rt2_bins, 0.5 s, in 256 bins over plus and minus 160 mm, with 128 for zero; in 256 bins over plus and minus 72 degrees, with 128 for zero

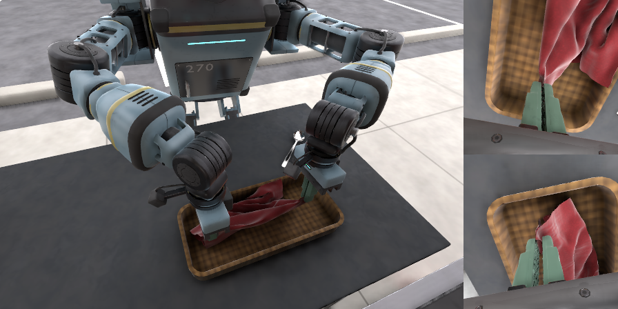R 650 -107 79, 7 0 -100, -99 -15 -7, 7. L 610 137 82, 8 1 -100, -99 -15 -8, 2. Base. Camera 879 -122 552, -67 17 -72, 22 97 2

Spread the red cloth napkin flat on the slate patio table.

0 127 128 132 128 127 128 243 128 128 132 128 127 128 255 128 128 128
